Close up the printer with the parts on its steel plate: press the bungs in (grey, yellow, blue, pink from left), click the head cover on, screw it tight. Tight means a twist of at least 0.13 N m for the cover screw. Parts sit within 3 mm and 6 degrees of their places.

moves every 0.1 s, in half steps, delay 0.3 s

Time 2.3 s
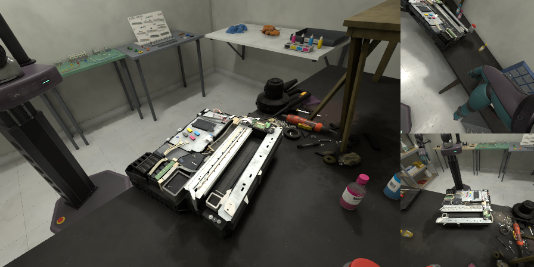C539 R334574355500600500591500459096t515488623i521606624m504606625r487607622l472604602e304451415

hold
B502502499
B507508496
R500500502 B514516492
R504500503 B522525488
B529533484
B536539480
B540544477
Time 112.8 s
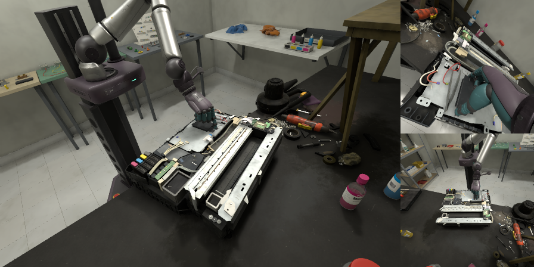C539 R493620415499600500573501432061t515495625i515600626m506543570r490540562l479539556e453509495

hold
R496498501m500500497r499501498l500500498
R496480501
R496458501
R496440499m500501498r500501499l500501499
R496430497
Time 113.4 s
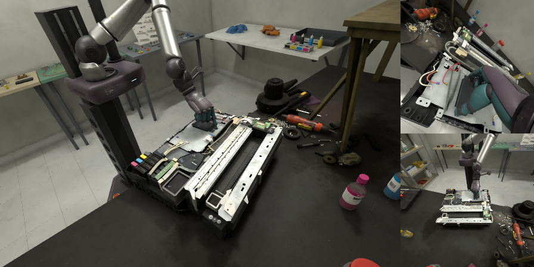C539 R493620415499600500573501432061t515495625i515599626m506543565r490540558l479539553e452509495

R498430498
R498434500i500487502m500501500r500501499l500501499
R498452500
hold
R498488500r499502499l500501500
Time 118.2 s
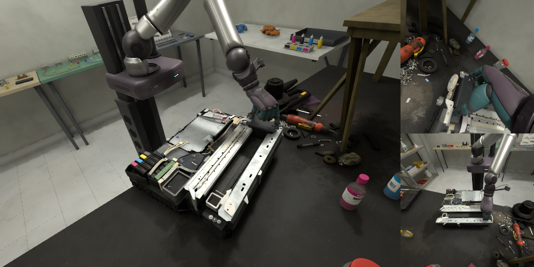C539 R547613399499600501570501428062t515495625i515599626m506545563r489543556l478542551e502501476

R498498500t500503501i500497501
Rt500499500i500501500
Rt500498499i500503499
Rt500497499i500503499
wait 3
Ri500503499m500499504r500499502l500500502
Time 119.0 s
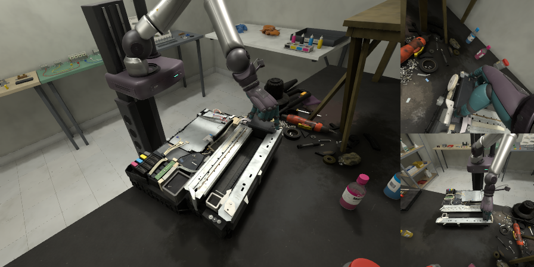C539 R547613399499600501569501428067t515491624i515600625m506545563r489543556l478542551e502501476

Rm500498507r500498506l501498505
Rm500498508r500499504l501497505
Rt500499500m500500506r501497504l501498505
Rm500501504r501498504l500500503
Rm500501503l500500502
Rm500500502r500500502l500500502
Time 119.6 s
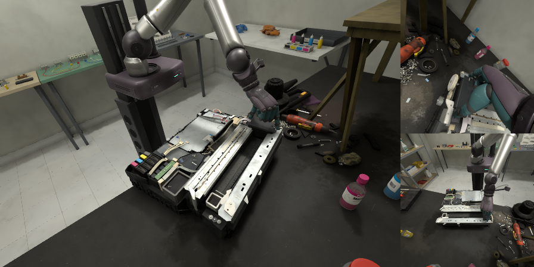C539 R547613399499600501569501428068t515490624i515602625m506543571r490541561l478539556e502501476

Rr499501502
Ri500502499
hold
Rr500500501
hold
R496496499i500505499
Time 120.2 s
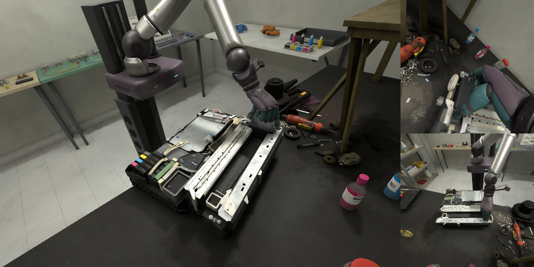C539 R547613399499600501569501428068t515489623i515601625m506544574r490540565l478539559e502501476

R498484500i500505498
R498470500i500504499
R498458500
R496456499
R496466499
Ri500499500
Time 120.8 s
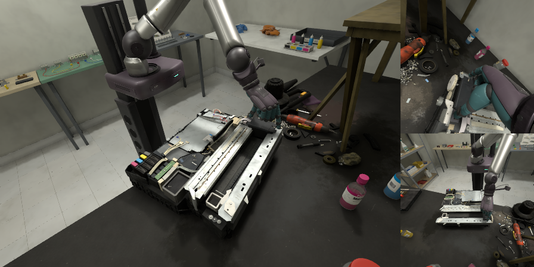C539 R547610399499600501569501428070t515489623i515605624m506544574r490540566l478539559e500498476

R498490500
hold
hold
hold
hold
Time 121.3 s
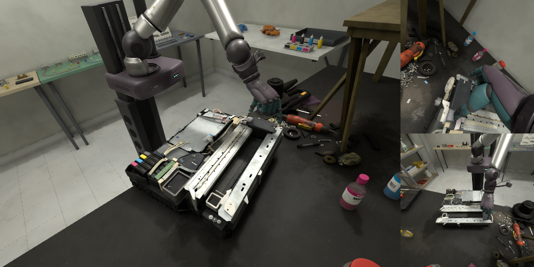C539 R547605398499600501569501428070t515489623i515604624m506544574r490540566l478539559e497496476

Rt503502501i501500500m500500501
Rt528518502i503512496m499501514r500500502l501500501
Rt554549491i506526487m498524543r499507531l500499514
Rt556577472i509532479m497576546r495546554l493519539
Rt525589455i509528477m499606513r493591537l485558540
Rt491571459i506518483m500586485r494595504l479579513
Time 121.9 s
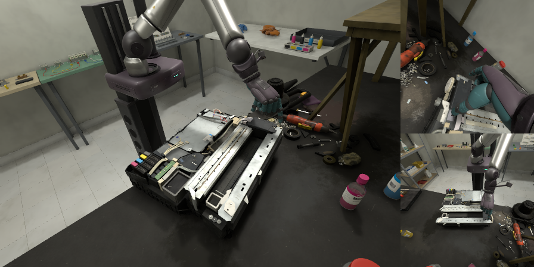C539 R547605398499600501569501428060t543505625i518616619m505545592r489539573l479539563e497496476

Ri503508491r496560482l485565488
Rt487514493i500501499m501506495l495523490
Rt493498503i494479518m500480514r500501499l499504497
Rt493483510i490446530m499432520r502460517l502481511
Rt484469512i491420524m501402487r505414502l510447508
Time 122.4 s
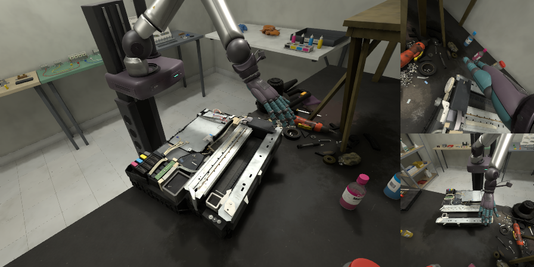C539 R547605398499600501569501428032t562600577i526642598m504651604r483639604l459617591e497496476

Rt474458504i497429510m502418460r507409467l517427481
Rt471461494i500459499m503459456r505443449l515444461
Rt479473493i501485497r503482461l511475461
Rt488485497i500495499m500497493
Rt494494498m500499494r500499494l501499493
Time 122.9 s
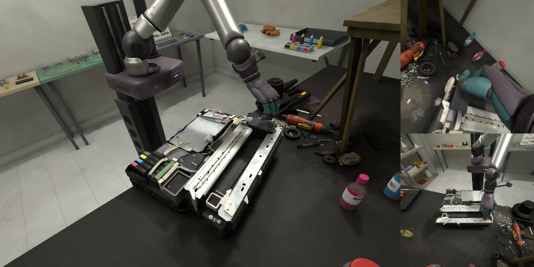C539 R547605398499600501569501428000t539566587i516560628m505547592r489547594l470549590e497496476

R494500499498498498500i500496499e503506507
R490504499493494493500t498499498m500501496e511518522
R484508498486488486500e523546546
R481510493481484479500
R481510491479482477500i500499500
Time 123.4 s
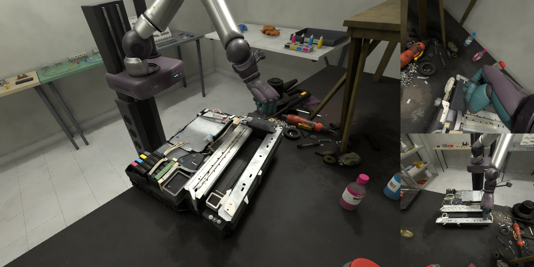C539 R547605398500600500570500429000t522545581i517550625m506543575r490540566l478538560e498496477

R485512490479484477500
R489516490483486481500
R493524493
R495532493
R497544495
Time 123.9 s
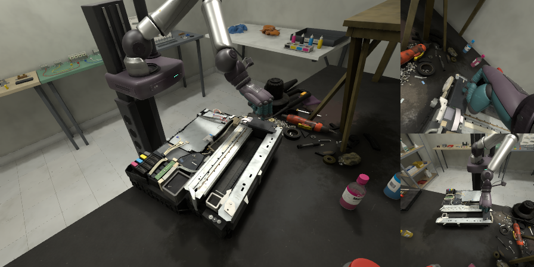C539 R545608397513599489576483437000t521545580i517547624m506544574r490540566l478538559e504512489

R499546496
R496544497
R496534501i500502501
R495514503501500504500
R495498505
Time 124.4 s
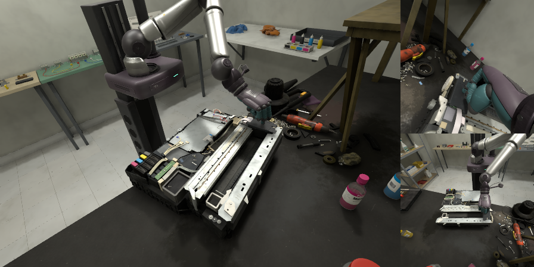C539 R545611396518597486576478439000t521544580i518545623m506544574r490540566l478538559e508519490

R495486503i499504501
R497476504
R498462502
R496458501i500499500
Ri500499500
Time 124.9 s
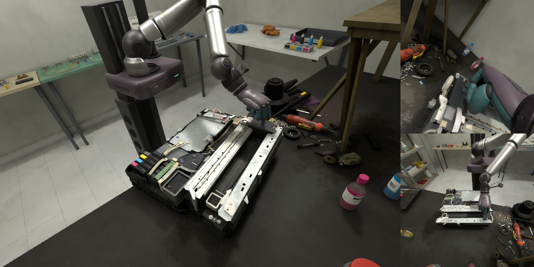C539 R544611396517598487576479439000t521544580i517548625m506544574r490540566l478538559e507519490

Ri500498500
hold
hold
R498498500
hold
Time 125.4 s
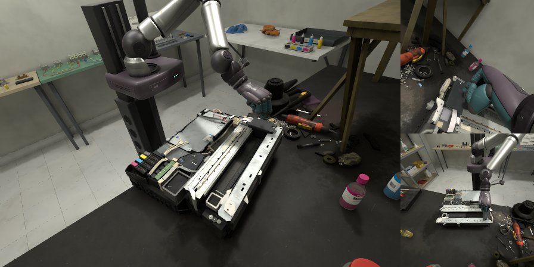C539 R544605396516598487576479439000t521544580i517548625m506544574r490540566l478538559e504513490

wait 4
Rt500500501i500502501
Rt499499514i498514504
Rt497485535i497534504
Rt495458542i498548500
Rt496447529i500545496l501501500
Rt498459511
Rt499479499
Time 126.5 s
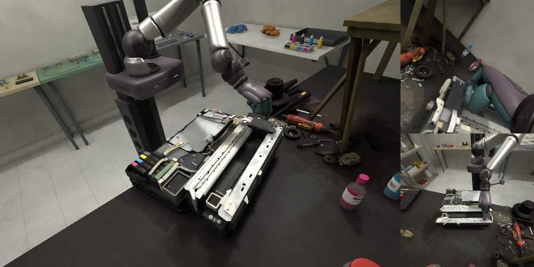C539 R544605396516598487576479439002t519539604i515568629m506544574r490540566l478538559e504512490

Rt499492498
hold
hold
R465494475502478502500t500506501i499493501e513494453
R434490452501454506500t500511501i499488501e526496407
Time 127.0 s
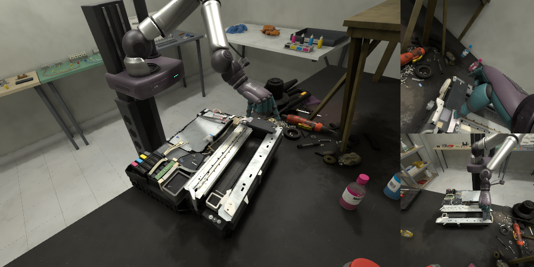C539 R544605396516598487576479439070t515488623i516603625m506544574r490540566l478539560e504512490

R402490427501432508500t500514501i500489500
R385492418500420510500t500511498i500494499
R375494415500416510500t500511492i500493490
R369496414500412510500t501513484i501489483
R368496411499412510500t501510484i501490483e498542299
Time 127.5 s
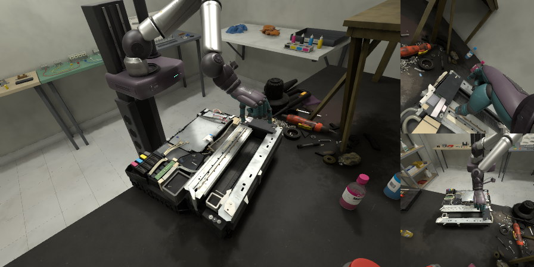C539 R534604388515598491591483463050t515502624i515590626m506544574r490540566l478539560e509513474

R368496411499410510500t501511489i501491490e484550308
R368496411496412512500t501511495i501490497
R367498413496412512500t501513499i501489500e449530331
R369502414495414509500i502488500e423502337
R372508412495414505500i501495500e404486344
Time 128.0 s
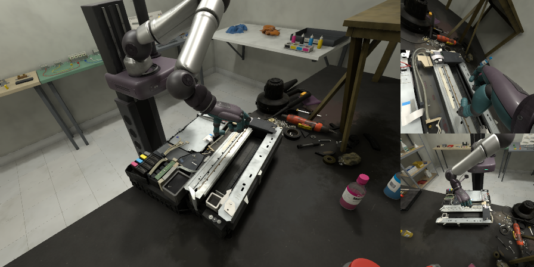C539 R510604371511599497598490519024t517520607i516574608m506544574r490540566l478539560e509520437

R376518411493418503500t500503500i500495500e391484352
R378530409494420501500t500505500i500496500e383496361
R384546410494426499500t500500498i501492497m500500499r500500499l500500499e380514371
R390554413494432497500t500499500i500498500m501500500r500500501l501500500e376526380
R406562423495442495500t500501499i500497499r501500500e390538401
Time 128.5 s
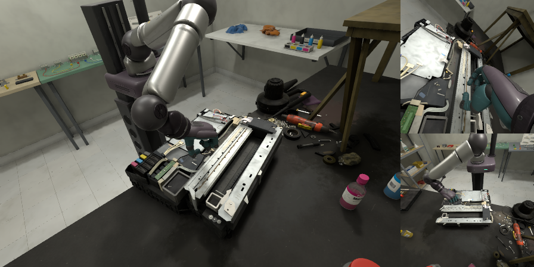C539 R489606356508600498576495565009t517530607i518564608m506543574r490540566l478539560e497519413

R424560438497454495500t501511496i502491496m500500498r500501498l501500499e403538421
R451544460496470497500t500503500i500501500m500500501r500501500l500500501e435530448
R473526480r500500501e462516472
Rl500500501
hold
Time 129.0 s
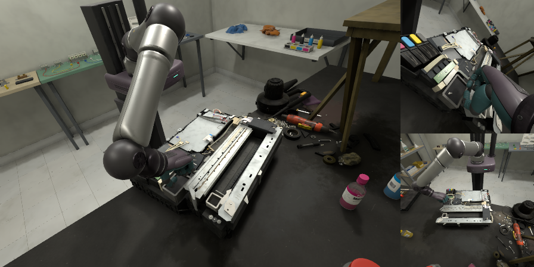C539 R470617341511599500544496590000t518536604i519555605m506543573r490541565l479539559e475524391

hold
R500498502500500500500
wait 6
R499498504
R501498506
hold
hold
hold
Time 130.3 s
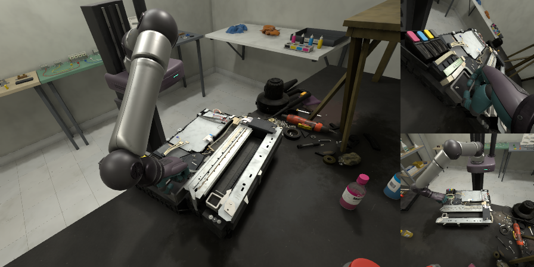C539 R468619339511599499540496592003t517534606i518561607m507543575r490540566l479539560e470526387

hold
R491482503502500500500e486486498
R483466504504500501500e474474496
R479464503510502500500e459478488
R478474501514502500500e458496482
R478486499518504501500e457514475
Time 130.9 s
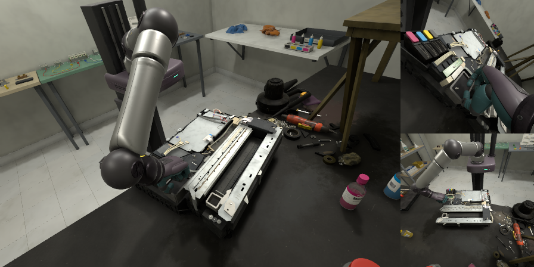C539 R468618340511599499540496592003t517534606i518561607m507543575r490540566l479539560e470525388

R480494499520504499500e457526473
R482496501522504499500e457530473
R480498501522504499500e455534473
R480498501522502499500e454536473
R482498501520502499500e457536475
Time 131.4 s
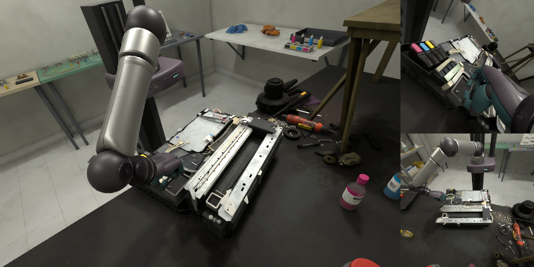C539 R464614340511599510542487590003t517534606i518561607m507543575r490540566l479539560e461525384

R486498500
R491498503508502499500
R496498501504500501500
hold
R500498502
